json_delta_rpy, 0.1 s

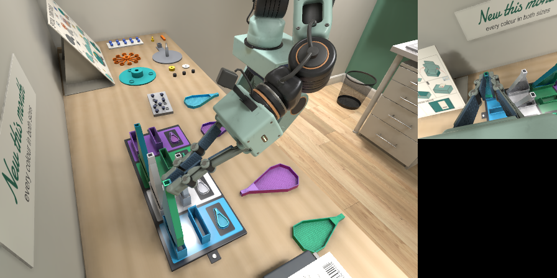R 582 491 214, 83 -1 -56, -1 -100 0, 11. Base. Camera 658 733 543, -35 -64 -68, -89 46 3

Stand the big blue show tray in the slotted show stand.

{"arm": {"position": {"x": 0.0, "y": -0.1, "z": -5.2}, "grip": 0.00}}
